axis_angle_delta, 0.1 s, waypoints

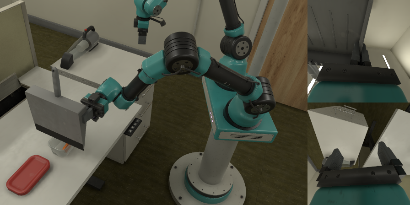R 524 -207 1022, 0 0 -100, 0 100 0, 94. L 727 381 987, 42 90 -3, -91 42 0, 3. Camera 534 1153 1752, -6 -75 -65, -100 0 9

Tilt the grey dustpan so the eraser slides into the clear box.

left position: 0.0 0.0 0.1; rotation: -0.44 -0.90 0.06 0.5; gripper: 0.0
